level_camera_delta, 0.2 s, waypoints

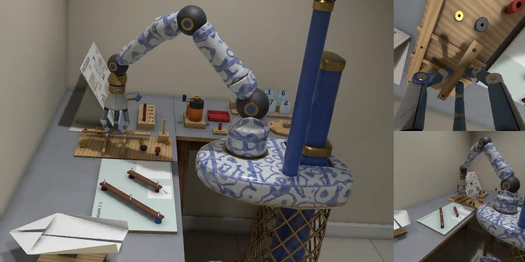R -224 773 1701, 0 100 0, 7 0 -100, 26, tips 0 -23 146, 17 10 146, -16 10 146. Base. Camera 862, 4 40 91, 99 -10 0

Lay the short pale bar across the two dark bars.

R502497494500498500497t500502499i500499500m500498500 B500500500
